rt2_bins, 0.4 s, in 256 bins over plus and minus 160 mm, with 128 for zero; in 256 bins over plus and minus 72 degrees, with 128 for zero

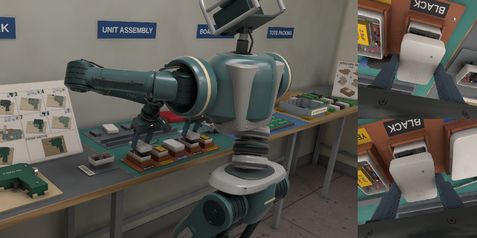R 331 -117 78, 35 0 -94, 0 100 0, 54. L 332 148 79, 32 0 -95, 0 100 0, 54. Base. Camera -705 987 618, 67 -67 -30, -68 -73 9

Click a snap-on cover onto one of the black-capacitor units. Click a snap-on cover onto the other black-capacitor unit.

0 128 127 126 129 128 128 152 128 127 126 129 128 128 150 128 128 128
